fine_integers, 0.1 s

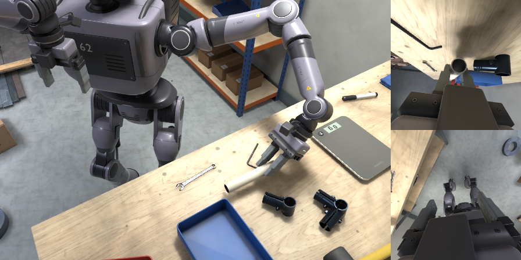R 340 18 256, 0 0 -100, 0 -100 0, 94. L 332 558 58, 46 -47 -75, 75 66 4, 27. Camera 868 489 749, -66 -16 -73, -24 97 0
34046,1754,25628,-31405,4,-11,9400,33189,55797,5834,10208,22215,-3315,2685

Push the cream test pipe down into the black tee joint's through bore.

34068,1757,25635,-31401,-3,-6,9400,34051,57058,9314,11905,22473,-2415,0
